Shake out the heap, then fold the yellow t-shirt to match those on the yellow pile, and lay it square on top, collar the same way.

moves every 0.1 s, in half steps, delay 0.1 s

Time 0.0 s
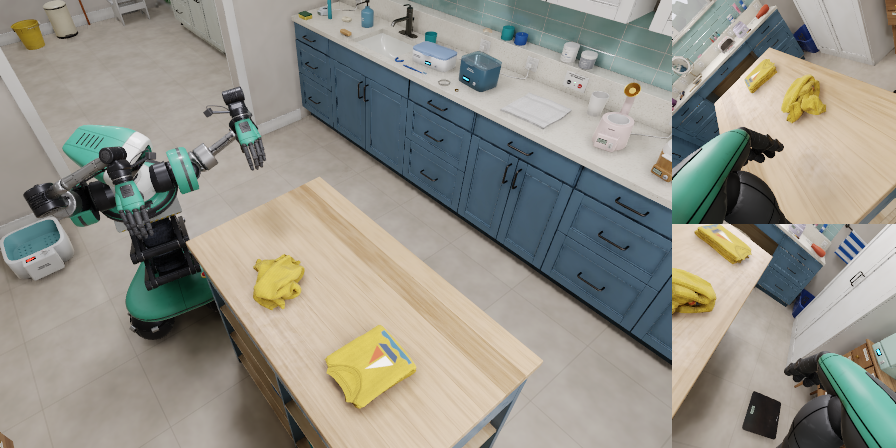C544 R336738510500600500545500410096t515488623i521606624m504606625r487607622l472604602e249730529 L408736586501600500455500589096t515512623i521394624m504394625r487393622l472396602e388750663

hold
B501503501
B503510503
L502500502 B505519505
R507500503 B508530508
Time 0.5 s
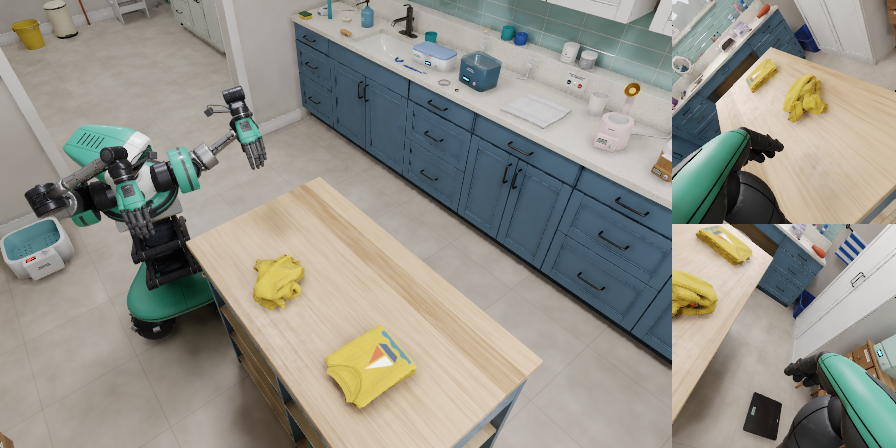C544 R338737510501600500545500411096t515488623i521606624m504606625r487607622l472604602e251730529 L410736587501600501455500589096t515512623i521394624m504394625r487393622l472396602e389750664

B510540511
B513548514
B514555516
B516561518
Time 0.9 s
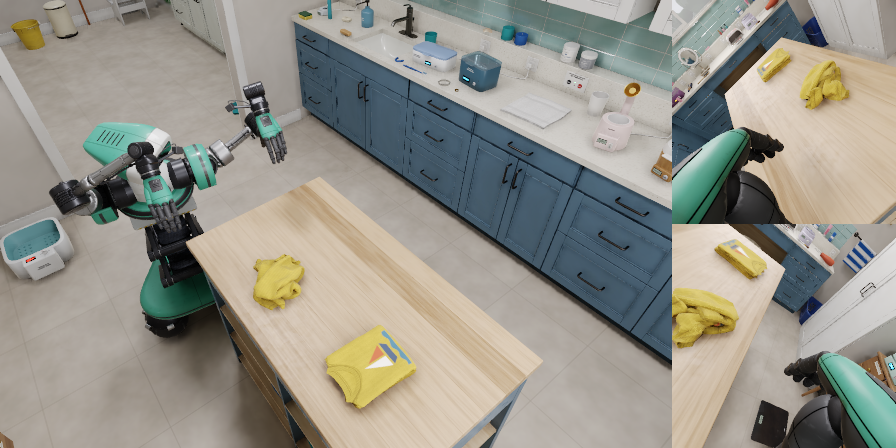C544 R360738517501600500548500412096t515488623i521606624m504606625r487607622l472604602e269730532 L429736596501600501452500588096t515512623i521394624m504394625r487393622l472396602e403750671

B517565519
B518568520
B518570520
B518570520
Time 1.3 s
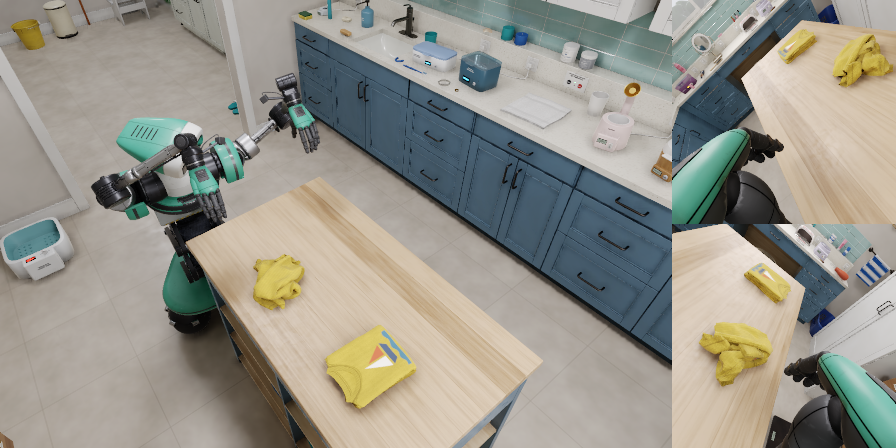C544 R394738528501600500553500415096t515488623i521606624m504606625r487607622l472604602e301730538 L458736611501600501447500585096t515512623i521394624m504394625r487393622l472396602e428750684

B518568520
B517565519
B515561517
B514554515
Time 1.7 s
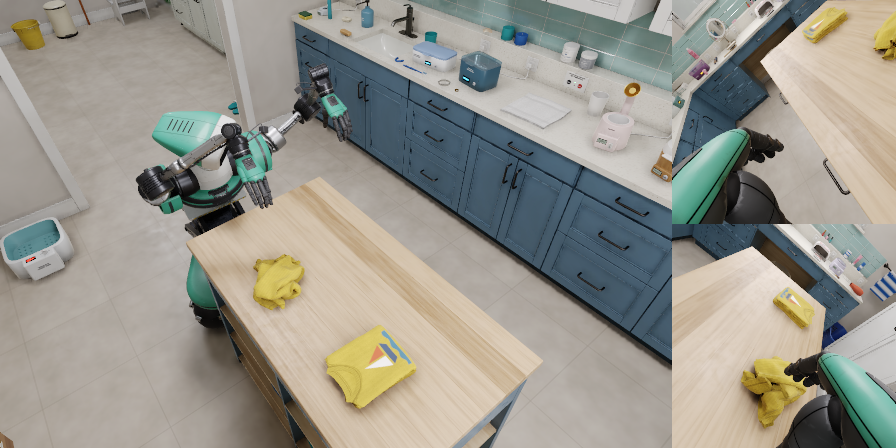C544 R428738542500600500557500418096t515488623i521606624m504606625r487607622l472604602e335730546 L487736628500600501442500582096t515512623i521394624m504394625r487393622l472396602e453750699

B512547514
B511538512
B508530509
B506519505
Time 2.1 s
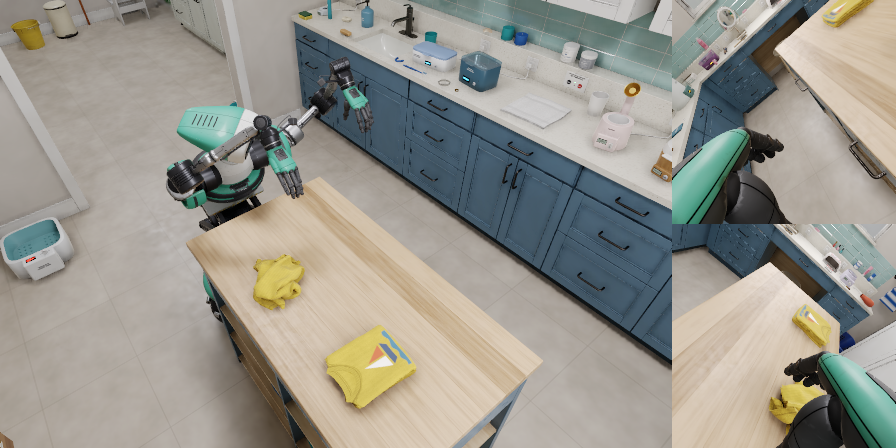C544 R450738552500600500560500420096t515488623i521606624m504606625r487607622l472604602e358730554 L506737640500600500439500580096t515512623i521394624m504394625r487393622l472396602e470750711

B502509502
hold
hold
hold
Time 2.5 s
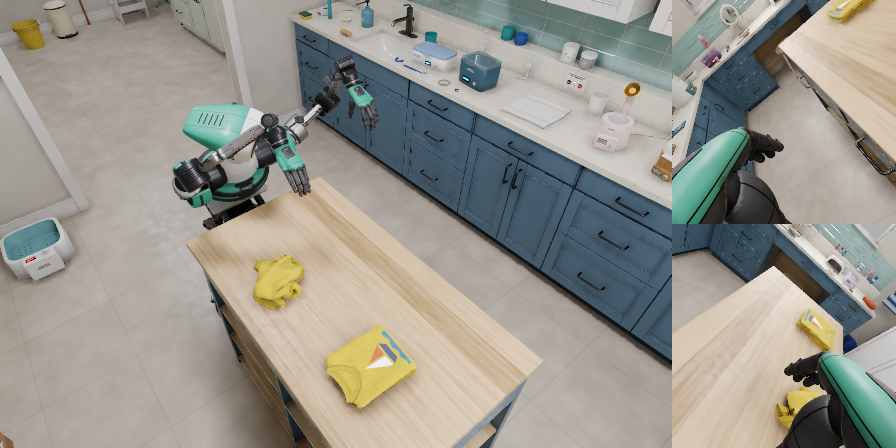C544 R453738554500600500561500421096t515488623i521606624m504606625r487607622l472604602e364730556 L509736642500600501439500579096t515512623i521394624m504394625r487393622l472396602e475750714

hold
hold
hold
hold
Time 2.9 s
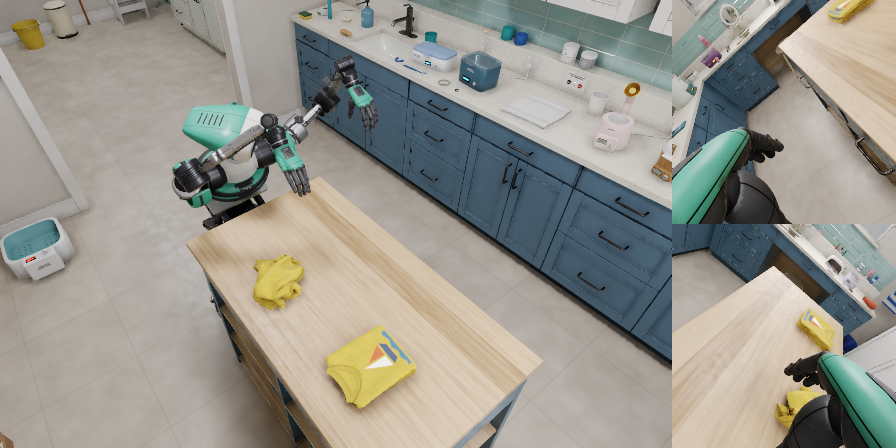C544 R454738554500600500561500421096t515488623i521606624m504606625r487607622l472604602e364730555 L509736642500600501439500579096t515512623i521394624m504394625r487393622l472396602e475750714

hold
R500500500
hold
R498496500 L498496500
R496486503e498490502 L496488503e497488505
R497472505e497478507 L497474505e494474509
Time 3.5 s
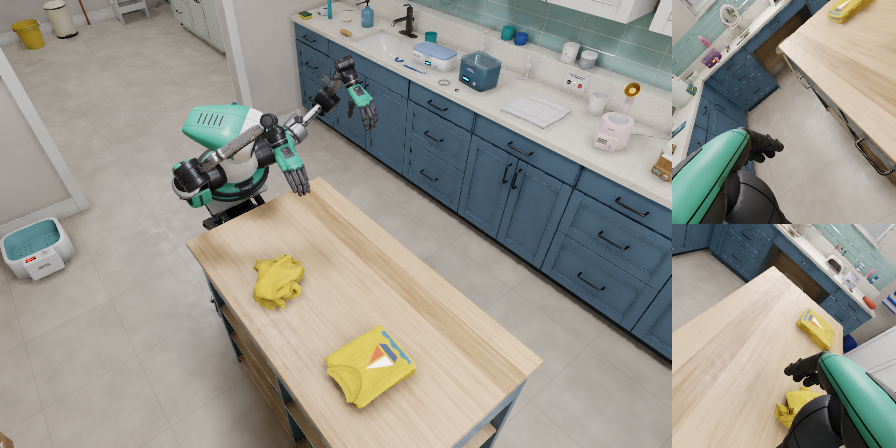C544 R453737553500600500561500421096t515488623i521606624m504606625r487607622l472604602e364730555 L509736642500600501439500579096t515512623i521394624m504394625r487393622l472396602e475750714

R495458507498500498500e494462511 L495462507498500498500e491458514
R495452507e493454514 L495454505e487448515
R496446503e495448517 L496446503e484436513
R498442500e498448521 L498442500e484428511
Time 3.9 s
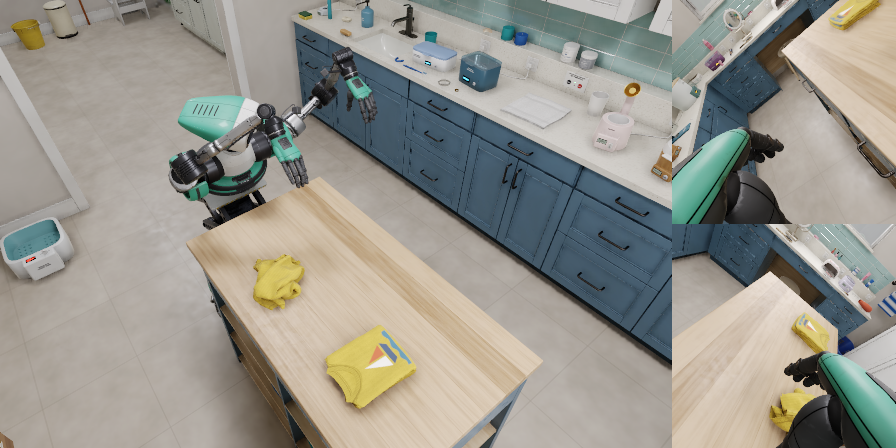C544 R453728555501600499561499421096t515488623i521606624m504606625r487607622l472604602e363723558 L508727643501600500439501579096t515512623i521394624m504394625r487393622l472396602e472742716

R500450500e495450517 L500448500e486436513
R500456500e495452513 L500454500e488442513
R500458500e493452514 L500458500e489444515
R500456500e495452515 L500456500e488442513
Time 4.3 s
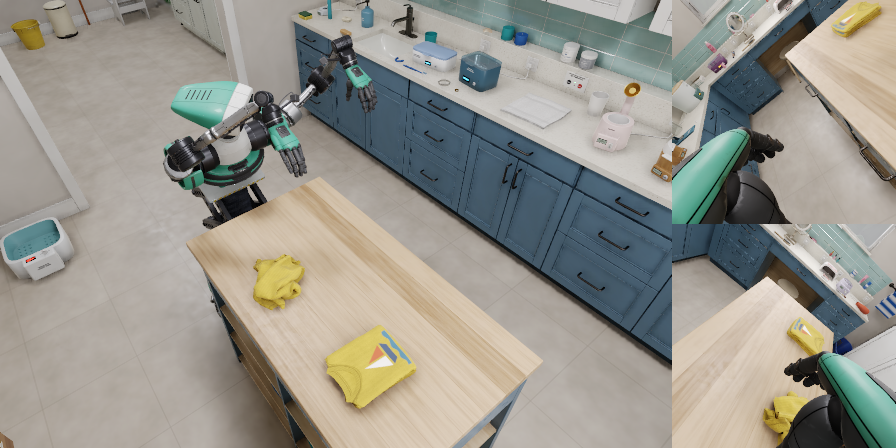C544 R452718555501600499561499421096t515488623i521606624m504606625r487607622l472604602e363712562 L508717643501600500439501579096t515512623i521394624m504394625r487393622l472396602e469728719

R500456500e495452515 L500456500e488442513
R500456498e495452515 L500454498e490442510
R502458500e495454513 L500458498e490444510
R502460500e497454513 L502458498e490444510
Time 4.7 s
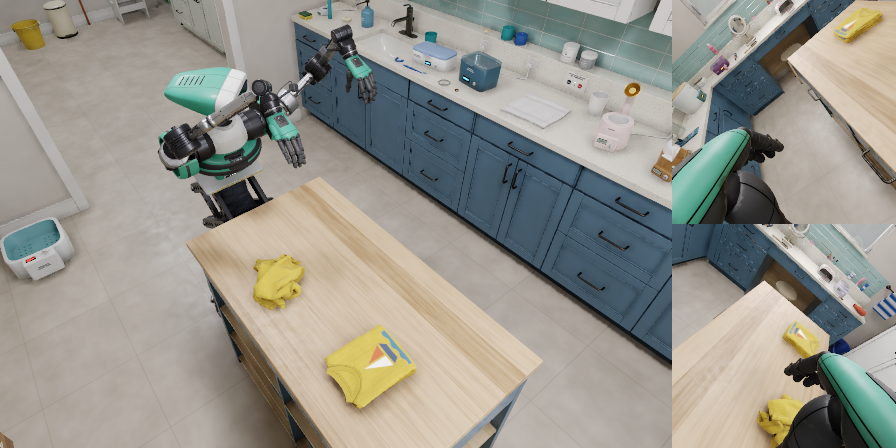C544 R452708555501600499561499421096t515488623i521606624m504606625r487607622l472604602e362702565 L508707643501600500439501579096t515512623i521394624m504394625r487393622l472396602e467716721

R502456500e497452515 L502456500e490442510
R500454498e497452517 L502454500e489440508
R500456498e497456515 L500456498e491444506
R500462498e498458513 L500462498e493448506
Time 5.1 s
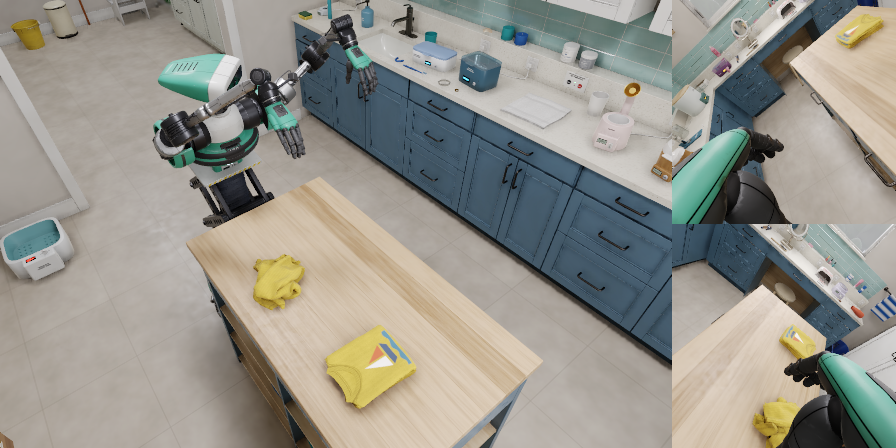C544 R453699555501600499561499421096t515488623i521606624m504606625r487607622l472604602e361692568 L508699643501600500439501579096t515512623i521394624m504394625r487393622l472396602e465703722

R502462498e498458513 L502460498e493448506
R502462498e498458513 L502460498e493446506
R502462498e501458514 L502460498e493446504
R502466498500500500500e500462512 L502466498500500500500e495452503
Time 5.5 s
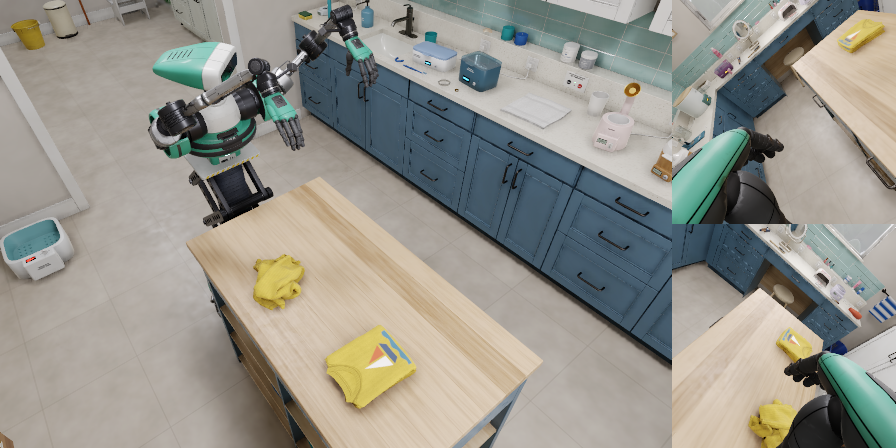C544 R453692554501600499561499421096t515488623i521606624m504606625r487607622l472604602e361683571 L509690643501600500439501579096t515512623i521394624m504394625r487393622l472396602e463692723

R502476498e499466506 L502476498e499462504
R502488498e498480500 L502486498e501476504
R502498498502500500500 L502496498e502492502
L502502500500500502500e502500498
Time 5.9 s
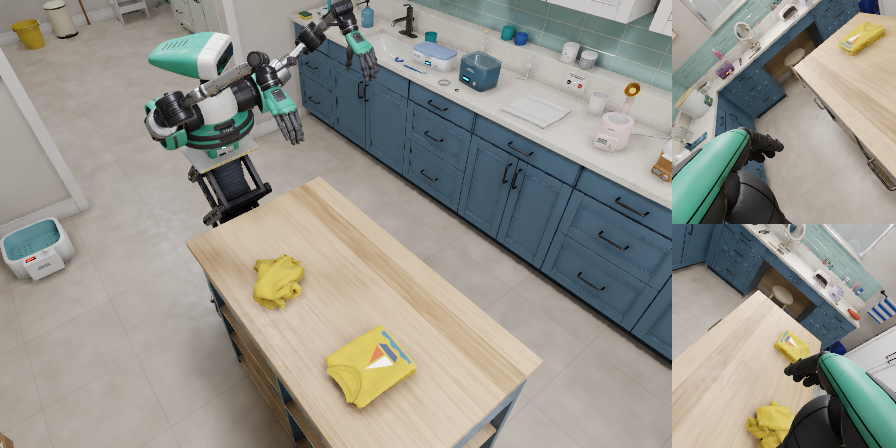C544 R453688554501600500561499421096t515488623i521606624m504606625r487607622l472604602e361677573 L509686642501600500439500579096t515512623i521394624m504394625r487393622l472396602e462684724

L500498500e502500498
hold
hold
hold
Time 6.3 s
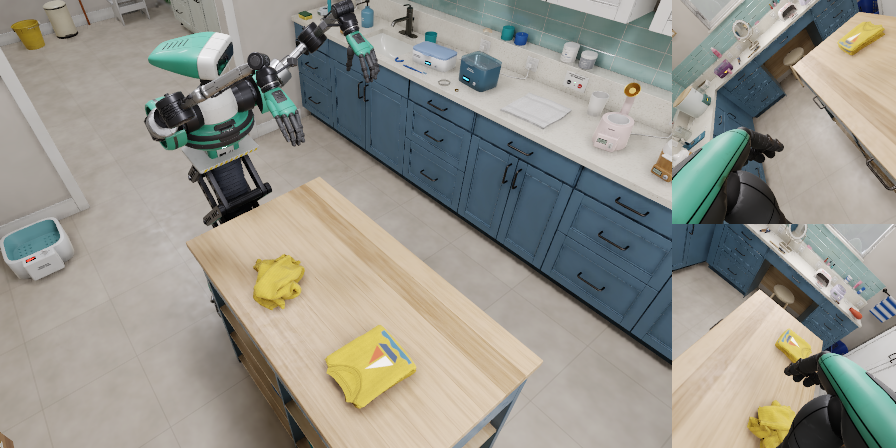C544 R454688553501600501561500421096t515488623i521606624m504606625r487607622l472604602e361677572 L509686642500600500439500579096t515512623i521394624m504394625r487393622l472396602e463684724

R503500504504500497500
R512504510511500492500
R522508518520502486500
R530510527529502480500e496508493
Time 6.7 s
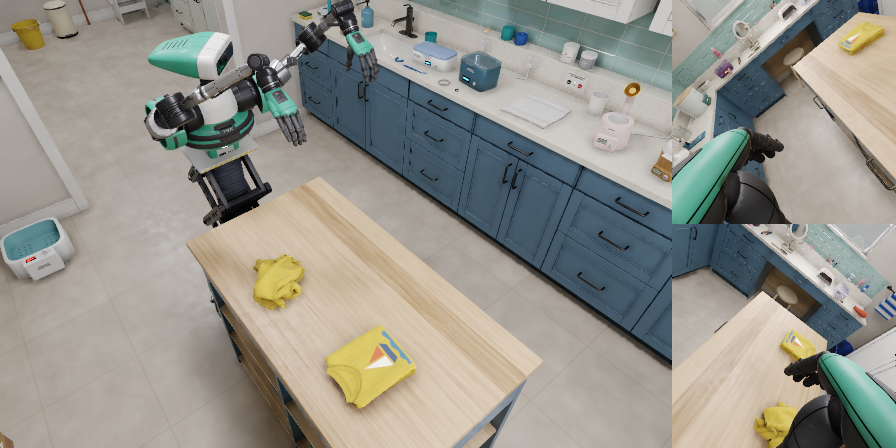C544 R455689555504600505561502421096t515488623i521606624m504606625r487607622l472604602e361678572 L509686642500600500439500579096t515512623i521394624m504394625r487393622l472396602e463684724

R538510537539504474500e496508491 L500498500
R546506544550506467500e497512486
R550498553562510463500e496520480
R552488557574514462500e496524480
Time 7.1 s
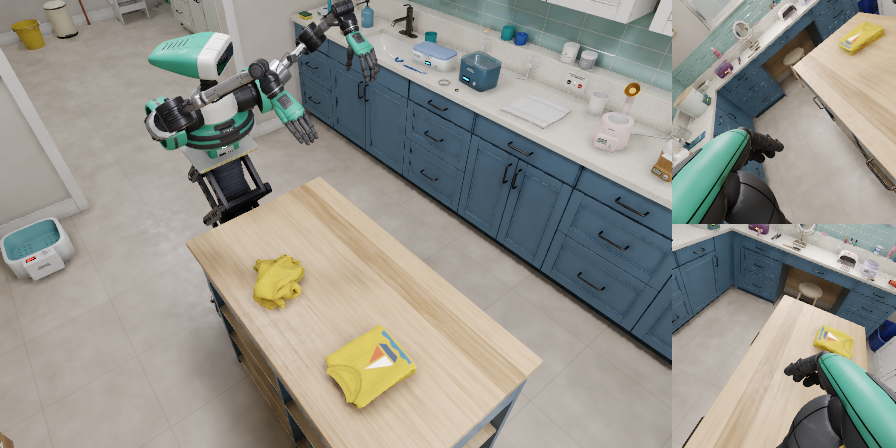C544 R464690564524591534560514421096t515488623i521606624m504606625r487607622l472604602e361680570 L509686642500600500439500579096t515512623i521394624m504394625r487393622l472396602e463684724

R552474557588518461500e496528478
R549458551601522463500e493528477
R543440540613526464500e490536471
R537422521626530468500e490534471
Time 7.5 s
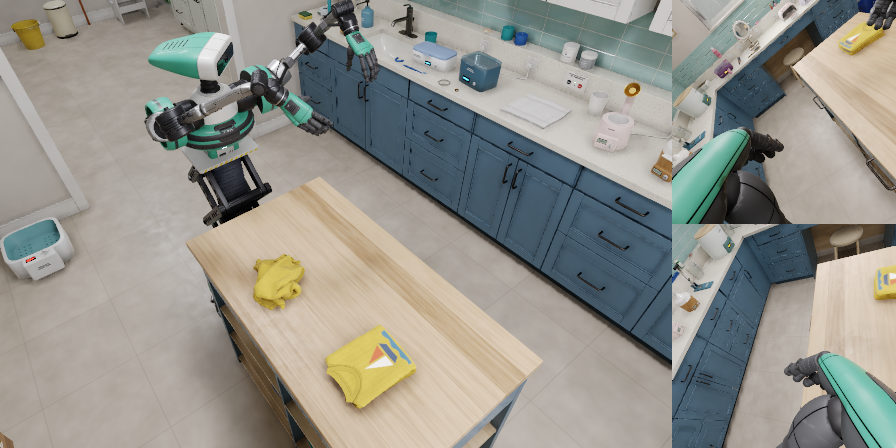C544 R476682577549545574557548433096t515488623i521606624m504606625r487607622l472604602e360685566 L509686642500600500439500579096t515512623i521394624m504394625r487393622l472396602e463684724

R529414492638530474500e488540472
R520410459647530480500e488544472
R513416422658528486500e488544474
R504432389665526490500e486548472
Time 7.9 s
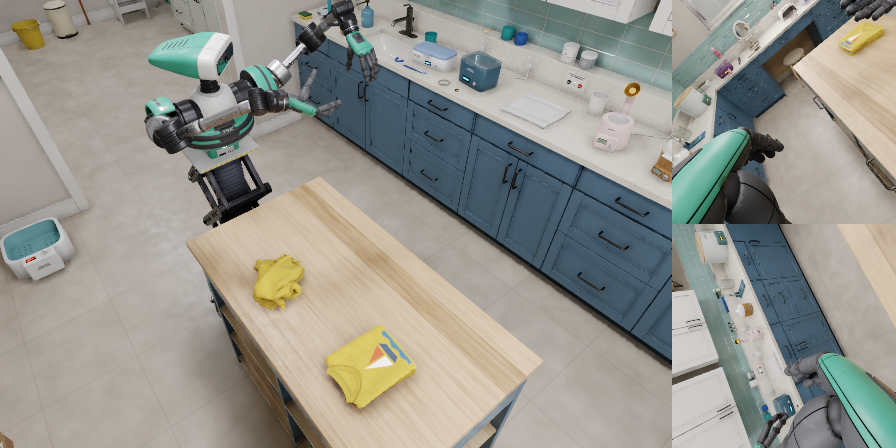C544 R482662573566461564558581488096t515488623i521606624m504606625r487607622l472604602e358693560 L509686642500600500439500579096t515512623i521394624m504394625r487393622l472396602e463684724

R498460360673522495500e483546475
R488488341677518496500e483544477
R483536328679514498500e483554477
R477568329677512496500e481550479
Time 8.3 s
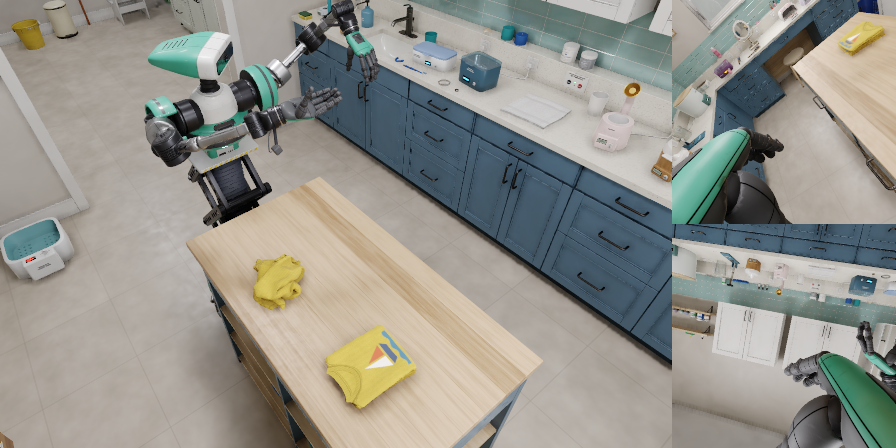C544 R482654541570432478563543565096t515488623i521606624m504606625r487607622l472604602e355701556 L509686642500600500439500579096t515512623i521394624m504394625r487393622l472396602e463684724

R477612339675510495500
R471628361672512493500
R466654384668514494500
R461658410658518492500
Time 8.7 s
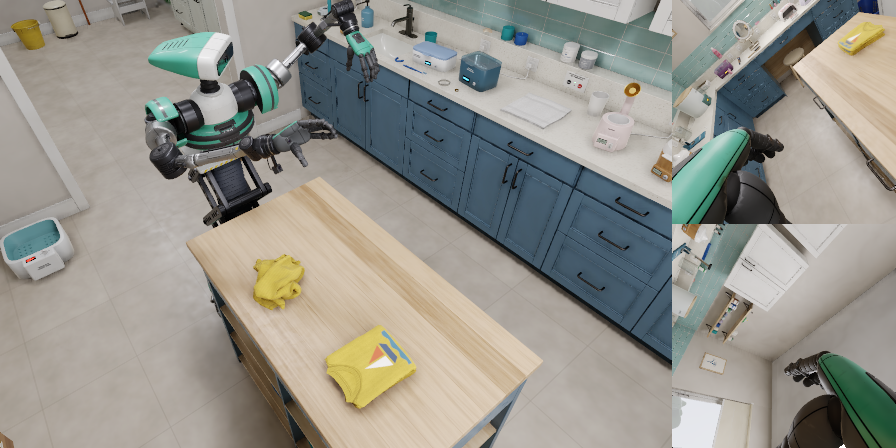C544 R477679508565500424568455558096t515488623i521606624m504606625r487607622l472604602e351711552 L509686642500600500439500579096t515512623i521394624m504394625r487393622l472396602e463684724

R460664435648522494500
R459668457633524501500e484540493
R456668474607526515500
R453660489576522531500
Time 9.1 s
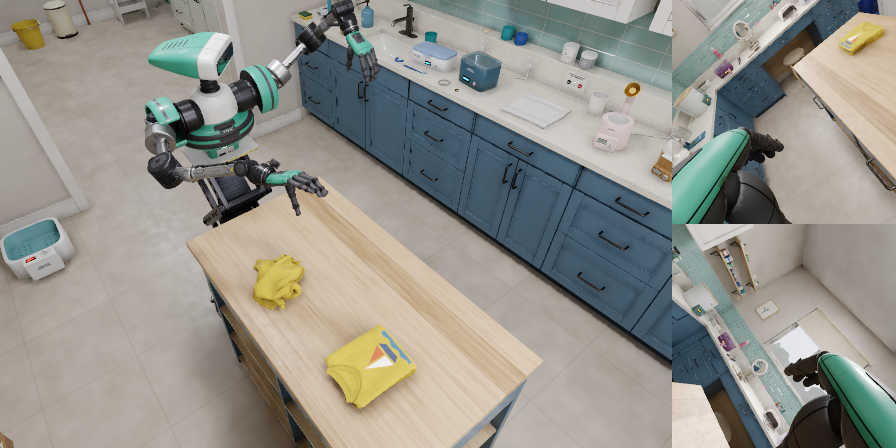C544 R468716496555568452571431483096t515488623i521606624m504606625r487607622l472604602e347719550 L509686642500600500439500579096t515512623i521394624m504394625r487393622l472396602e463684724

R452644504553516538500
R451624512539510539500
R457606517532506536500
R461586520527502531500
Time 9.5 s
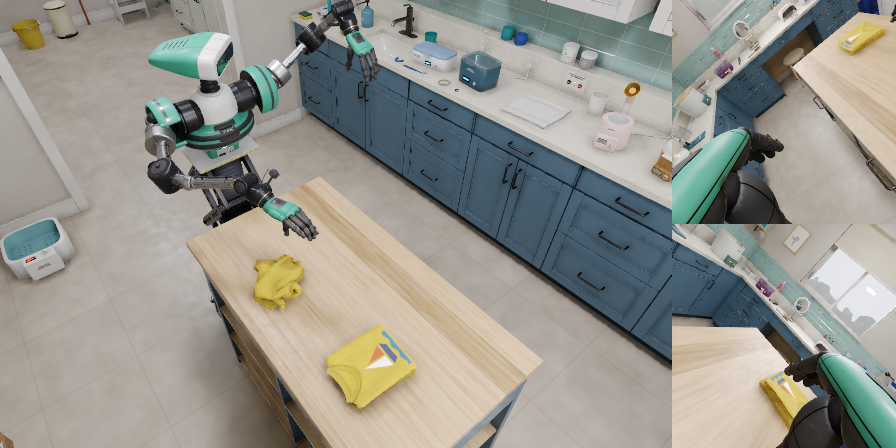C544 R458746498530593477581463455096t515488623i521606624m504606625r487607622l472604602e346725550 L509686642500600500439500579096t515512623i521394624m504394625r487393622l472396602e463684724

R467566519523500524500
R473548516518500519500
R482532512513500514500
R491516508
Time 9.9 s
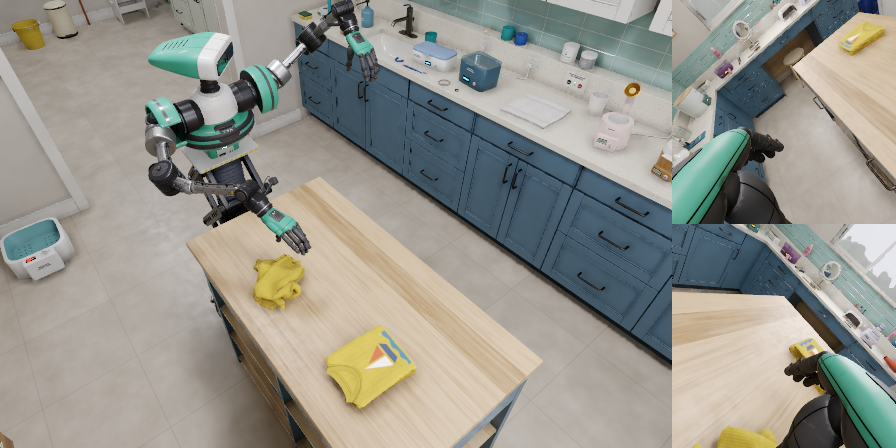C544 R451759502514599492585484450096t515488623i521606624m504606625r487607622l472604602e346727550 L509686642500600500439500579096t515512623i521394624m504394625r487393622l472396602e463684724

R496504503
hold
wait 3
R502502500t500504501i500496501m500496500r500496500l500497502
R502506498t500510501i500490501m500490500r500490500l500493504
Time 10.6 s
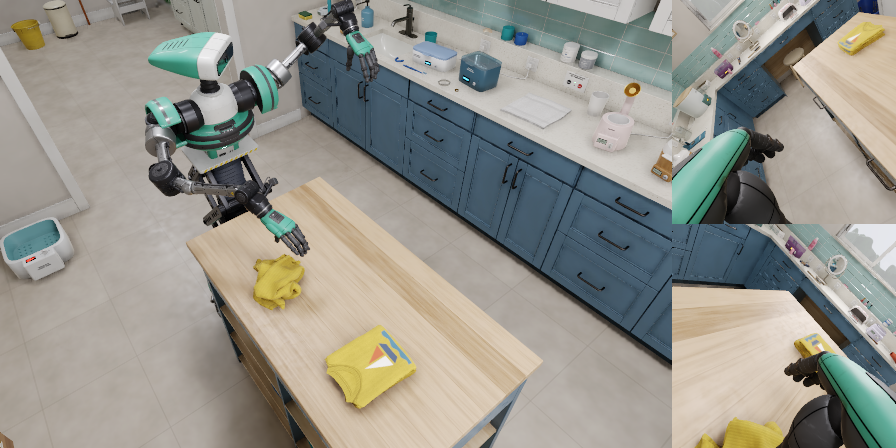C544 R450760502512599493586486450096t515488623i521606624m504606625r487607622l472604602e346727550 L509686642500600500439500579096t515512623i521394624m504394625r487393622l472396602e463684724

R502512498500498500500t500511501i500488501m500488500r500488500l500491504
R503516495t500513500i500488500m500488500r500488500l501491504
R505522495500496500500t500512500i500489500m500488500r500488500l501492503
R507526494t500512500i500489500m500488500r500488500l500491502
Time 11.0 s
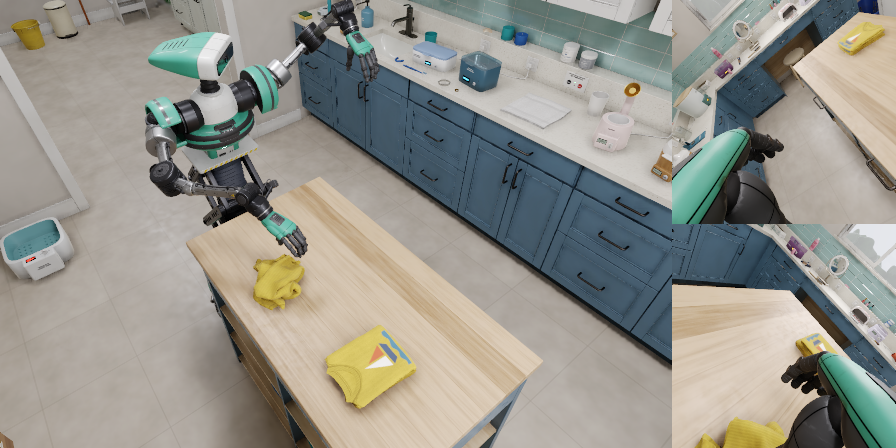C544 R451763502512599493586486451076t515501624i521592626m504593625r488593622l472595607e346728550 L509686642500600500439500579096t515512623i521394624m504394625r487393622l472396602e463684724

R507528494500496498500t500502500i500495500m500493500r500493500
R507528493500496498500t500513499i500495500m500498500r500495500l500494500
R505528493t500501500i500498500m500498500r500498500l500498500
R505528495498496500500t500504500i500496500m500496500r500497500l500496500
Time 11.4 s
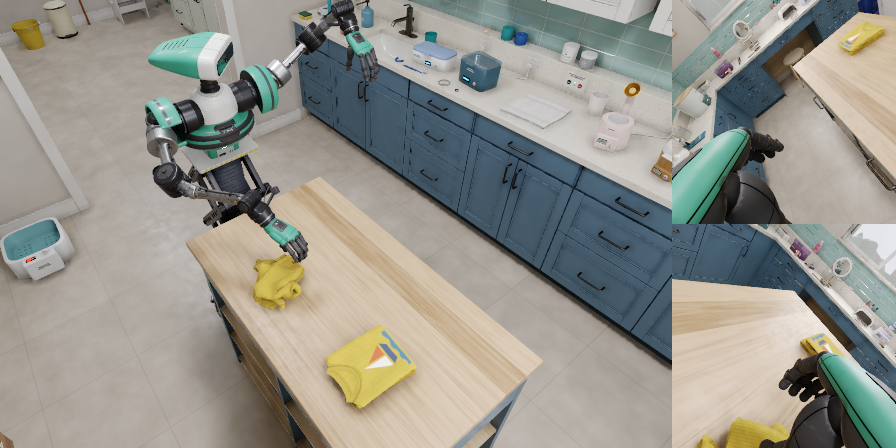C544 R452768501513599494587485453055t515512624i521582626m504583625r488582622l472585609e349731551 L509686642500600500439500579096t515512623i521394624m504394625r487393622l472396602e463684724

R503528495498496498500t501514498i500491499m500494499
R503530495500496498500t500501500i500498500m500498500
R504530497500496500500
R504528499500496500500
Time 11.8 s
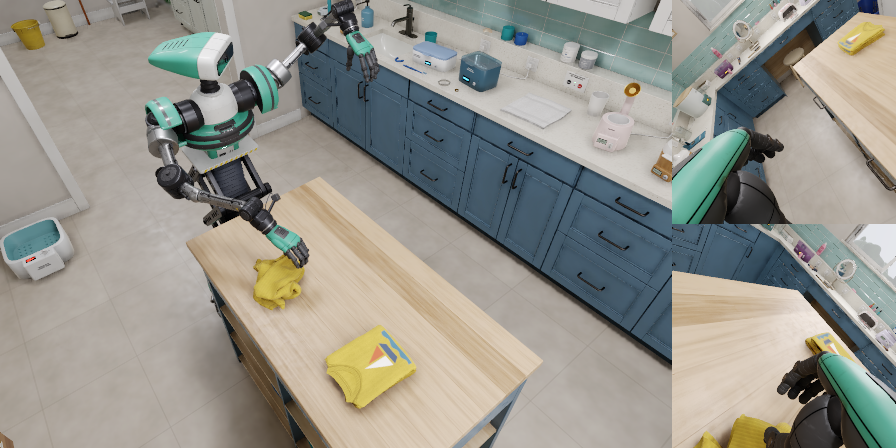C544 R453775499514599493588485456039t516522624i521575625m504578625r488579622l472581609e350733553 L509686642500600500439500579096t515512623i521394624m504394625r487393622l472396602e463684724

R502528500
R500530498
R500530498
R502528498
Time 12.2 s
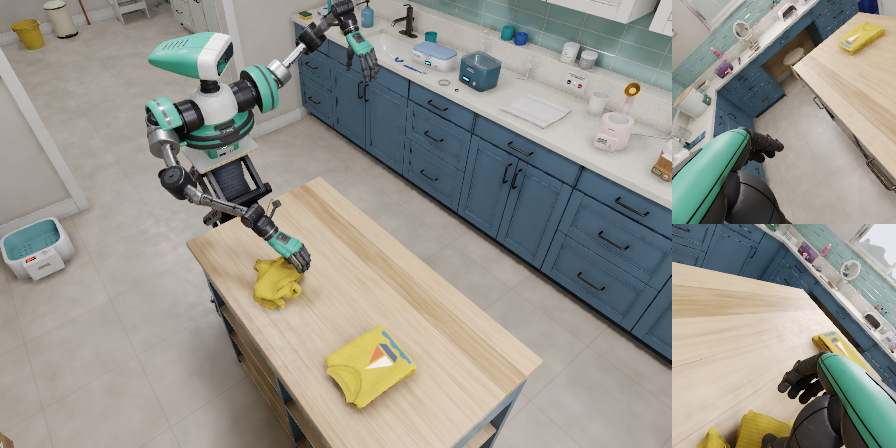C544 R454781499514599494589485457047t515515624i521578626m504579625r488579622l472581609e352736554 L509686642500600500439500579096t515512623i521394624m504394625r487393622l472396602e463684724

R502528500
R502528502
R500526500
R500520500
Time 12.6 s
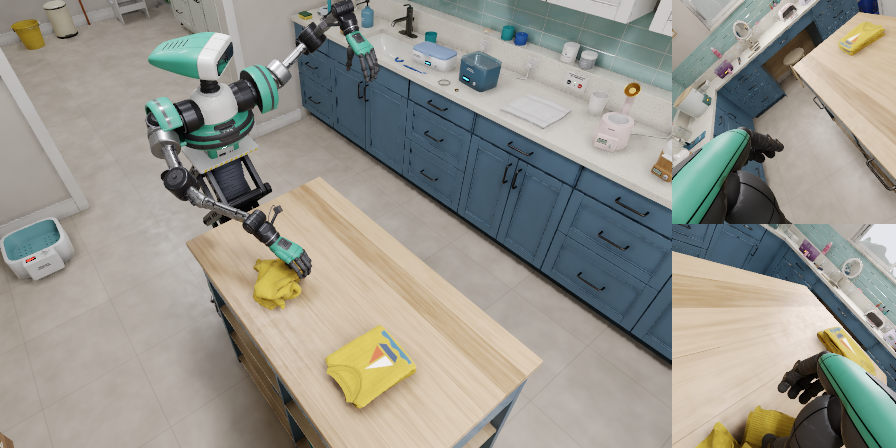C544 R454787499514599494589485457048t515515624i521578626m504579625r488579622l472581609e353738555 L509686642500600500439500579096t515512623i521394624m504394625r487393622l472396602e463684724

R500514500
R500510500
hold
hold
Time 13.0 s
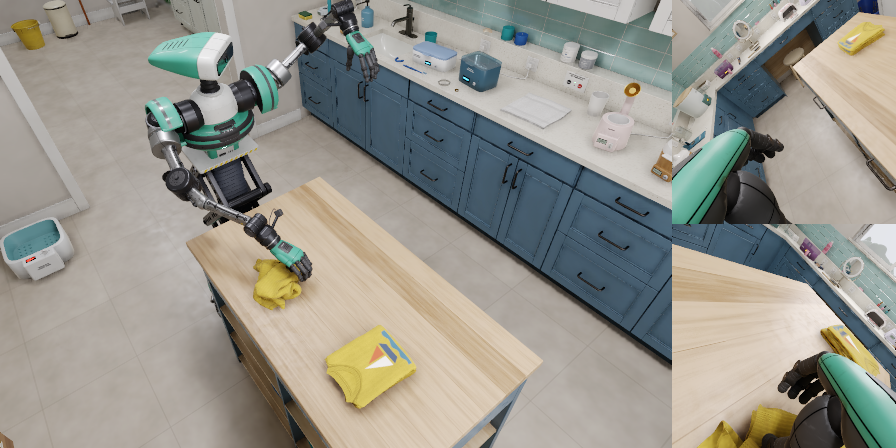C544 R454790499514599494589485457048t515515624i521578626m504579625r488579622l472581609e354739556 L509686642500600500439500579096t515512623i521394624m504394625r487393622l472396602e463684724

R500500500
hold
Rt500502500i500497500m500497500r500497500l500497500
R500504500500500502500t500504500i500495500m500495500r500495500l500494500
R498508500501500504500t500504500i500494500m500495500r500495500
R498510500503500505500t500504500i500494500m500495500r500495500l500494500
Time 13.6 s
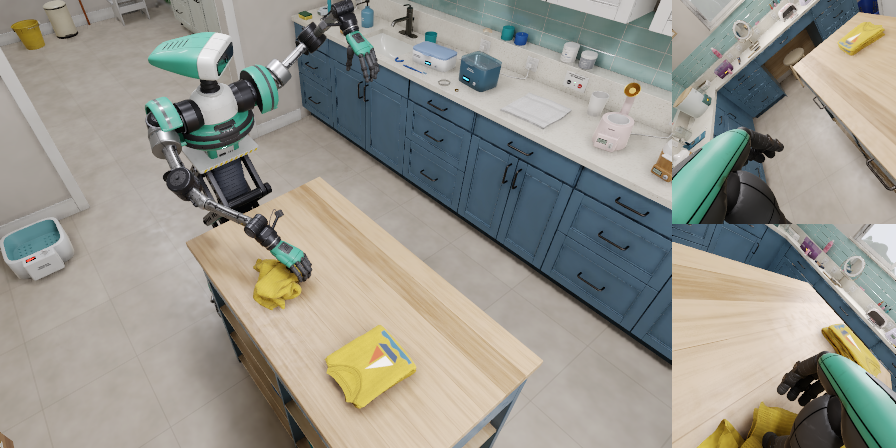C544 R454791499513599494589486457041t515518624i521574626m504575625r488576622l472576609e355739556 L509686642500600500439500579096t515512623i521394624m504394625r487393622l472396602e463684724

R498508500503500505500t500504500i500494500m500495500r500495500l500494500
R500508502503500505500t500504500i500494500m500495500r500495500l500495500
R500506500501500506500t500504500i500494500m500495500r500495500l500495500
Rt500504500i500494500m500495500r500495500l500495500
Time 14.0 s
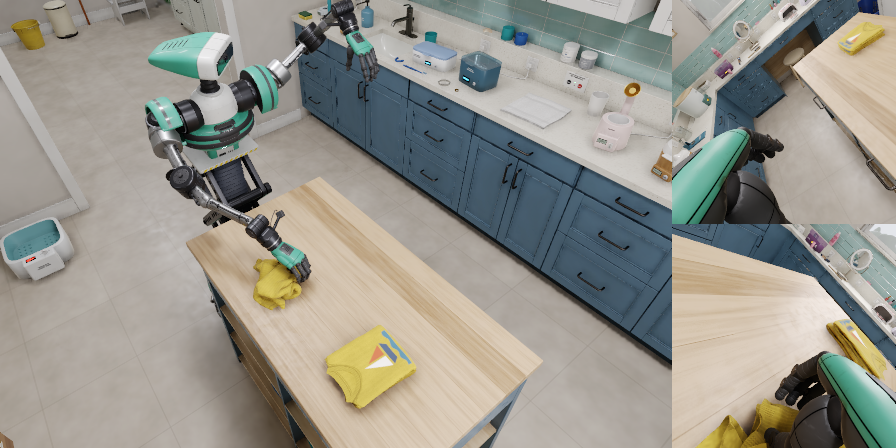C544 R453792499509600496590490457031t515522624i521566626m504569625r488569622l472570609e358739558 L509686642500600500439500579096t515512623i521394624m504394625r487393622l472396602e463684724

R500506498500500502500t500505500i500494500m500495500r500495500l500495500
Rt500505500i500494500m500495500r500495500l500495500
Rt500505500i500494500m500495500r500495500l500495500
R498504500t500506500i500493500m500495500r500495500l500495500
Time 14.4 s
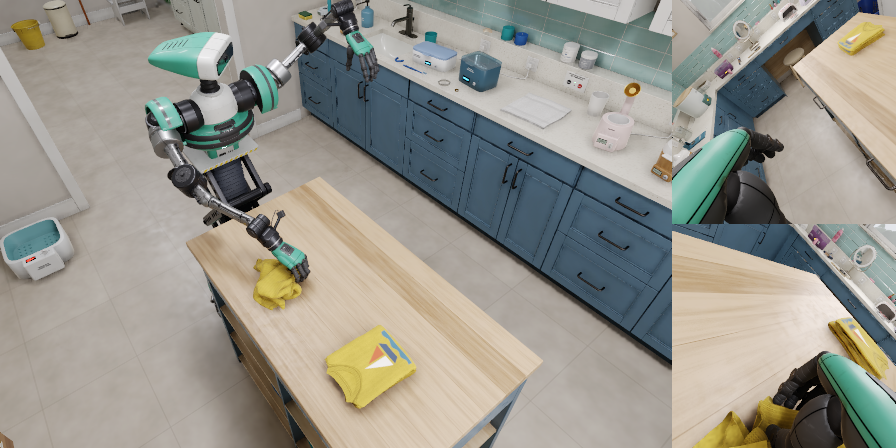C544 R453792499507600496590492457020t515525625i521559626m504562625r488563622l472563609e359738558 L509686642500600500439500579096t515512623i521394624m504394625r487393622l472396602e463684724

Rt500506500i500493500m500495500r500495500l501495500
Rt501506500i500493499m500495500r500495500l501495500
Rt501507500i500492498m500495500r500494500l500495500
R500506498t501508499m500494499r500494500l500495500
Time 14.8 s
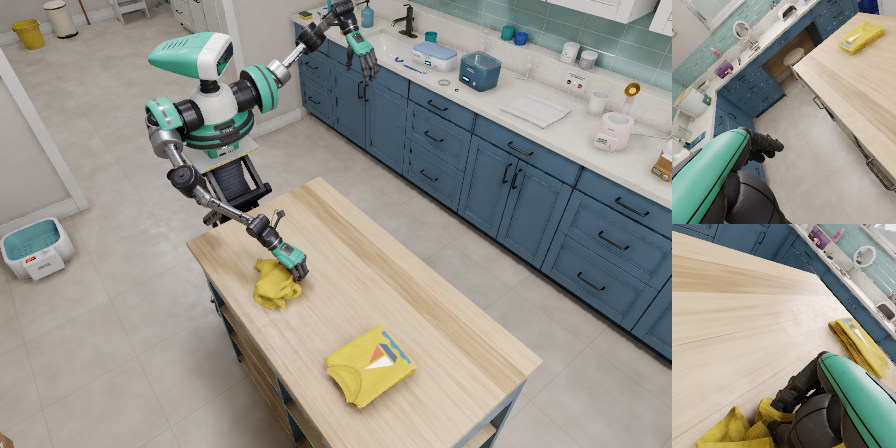C544 R453792500507600496590492457009t515529625i521551626m504556626r488556622l473557609e359738558 L509686642500600500439500579096t515512623i521394624m504394625r487393622l472396602e463684724

R498506498t500504499m500494500r500494500l500495500
Rm500495500r500494500l500495500
Rm500494499l500496500
Rt501514497i499494498m500497498r500497499
